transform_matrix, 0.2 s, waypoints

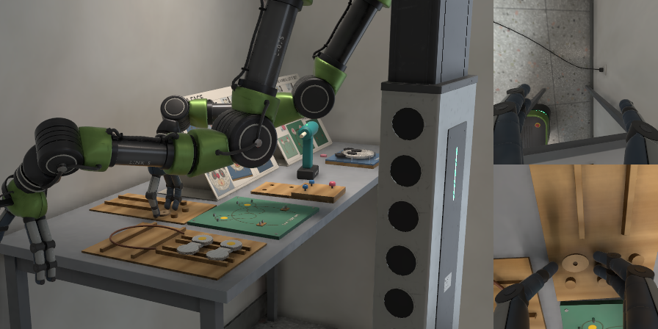R 491 143 23, 0 0 -100, 16 -99 0, 51, tips 0 -35 145, 12 34 147, -12 34 147. L 391 647 67, 12 12 -99, 99 -1 12, 126, tips 0 75 145, 12 -74 147, -12 -74 147. Base. Camera -563 1332 495, 55 -81 -23, -83 -56 0
right matrix: 0.986 0.165 -0.003 0.491 0.165 -0.986 0.003 0.143 -0.003 -0.004 -1.000 0.023; gripper: 0.051; thumb: 0.000 -0.035 0.145; index: 0.012 0.034 0.147; middle: -0.012 0.034 0.147
left matrix: -0.001 0.993 0.119 0.391 0.993 -0.013 0.121 0.647 0.121 0.119 -0.985 0.067; gripper: 0.126; thumb: 0.000 0.075 0.145; index: 0.012 -0.074 0.147; middle: -0.012 -0.074 0.147
base: 0.000 0.000 0.000

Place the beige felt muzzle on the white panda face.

right gripper: 0.041; thumb: 0.000 -0.030 0.145; index: 0.012 0.029 0.147; middle: -0.012 0.029 0.147
left matrix: -0.001 0.993 0.120 0.391 0.992 -0.013 0.122 0.647 0.122 0.120 -0.985 0.066
